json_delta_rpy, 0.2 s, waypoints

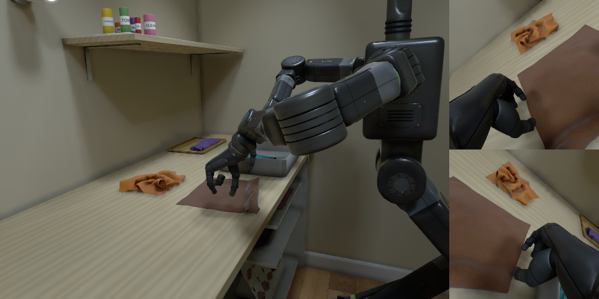R 455 9 854, -1 6 -100, 100 3 -1, 22, tips 15 21 124, 15 72 125, 6 44 74, -10 40 66, -21 39 60. L 428 249 856, 0 -7 -100, -100 -4 1, 23, tips 15 -20 124, 15 -74 125, 7 -43 74, -10 -41 66, -21 -39 59. Base. Camera 77 1053 1191, 38 -89 -24, -92 -39 -2

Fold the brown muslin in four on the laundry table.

{"right": {"position": {"x": 7.1, "y": -1.2, "z": -2.2}, "rotation": {"roll": 0.0, "pitch": -0.1, "yaw": 0.1}, "thumb": {"thumb_x": 0.1, "thumb_y": -0.1, "thumb_z": 0.0}, "index": {"index_x": -0.1, "index_y": 0.0, "index_z": 0.0}, "middle": {"middle_x": -0.1, "middle_y": 0.2, "middle_z": -0.5}, "ring": {"ring_x": 0.0, "ring_y": 0.0, "ring_z": -0.6}, "little": {"little_x": 0.7, "little_y": -0.1, "little_z": -0.3}}, "left": {"position": {"x": 12.0, "y": -0.3, "z": -3.4}, "rotation": {"roll": 0.0, "pitch": 0.2, "yaw": 0.0}, "thumb": {"thumb_x": 0.1, "thumb_y": -0.1, "thumb_z": 0.0}, "index": {"index_x": 0.0, "index_y": -0.8, "index_z": -0.3}, "middle": {"middle_x": 0.0, "middle_y": 0.0, "middle_z": 0.1}, "ring": {"ring_x": 0.0, "ring_y": 0.0, "ring_z": 0.2}, "little": {"little_x": 0.3, "little_y": -0.2, "little_z": 0.5}}}
